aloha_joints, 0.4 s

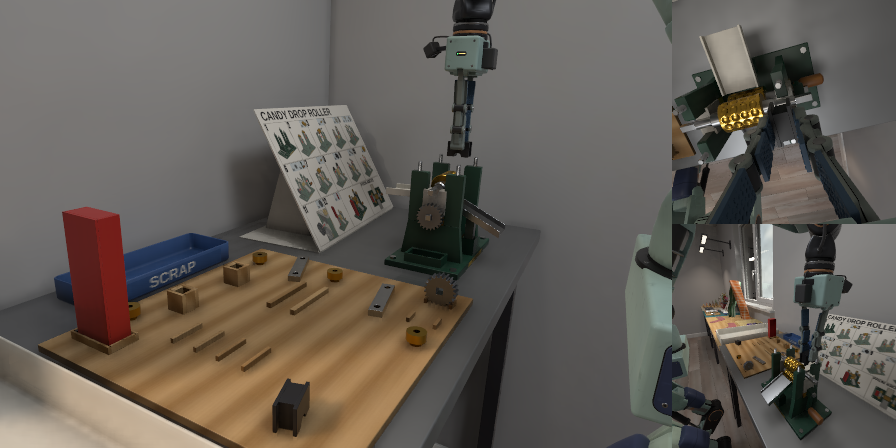R joints 34 30 -19 82 10 70 -54, 400 -392 223, -1 1 -100, 1 -100 -1, 22. Torso joints 326. Base. Camera 150 548 312, 47 -84 -28, -87 -49 3
[0.591, 0.526, -0.325, 1.437, 0.170, 1.222, -0.943, 0.16, 0.326, 0.000, 0.000, 0.000]

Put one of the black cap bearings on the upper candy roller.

[0.592, 0.534, -0.324, 1.452, 0.172, 1.196, -0.944, 0.09, 0.326, 0.000, 0.000, 0.000]
